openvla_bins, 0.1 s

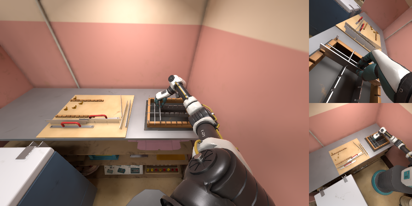R 38 24 833, -11 76 63, -99 -9 -8, 0, tips 15 38 124, 24 52 125, 6 52 125, -10 43 57, -22 41 52. Base. Head -45 38. Camera 630, 2 -77 -64

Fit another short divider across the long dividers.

128 129 129 128 128 128 0 128 128 128 128 128 128 128 128 128 128 128 128 128 128 128 128 128 128 128 128
